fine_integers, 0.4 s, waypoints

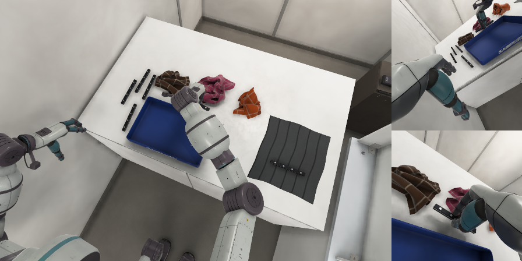R 867 195 860, 0 1 -100, 100 -4 0, 9, tips 22 42 153, 29 71 155, 5 71 155. L 407 545 987, 0 0 -100, -100 0 0, 119, tips 21 13 152, 30 -130 154, 6 -130 154. Base. Camera 404 -83 1847, 30 20 -93, 45 -89 -4
86664,19536,85984,-22632,-21719,-140,905,2160,4154,15336,2905,7137,15453,518,7062,15452,40681,54522,98674,22208,-22214,7,11900,2139,1350,15194,2989,-12959,15360,575,-13011,15448,0,0,0

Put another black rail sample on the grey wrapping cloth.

86678,19600,88354,-22616,-21727,-118,0,2436,6651,14464,2890,5711,14927,585,6283,15116,40691,54517,98668,22210,-22212,12,11900,2139,1350,15194,2989,-12959,15360,575,-13011,15448,-6,-19,0
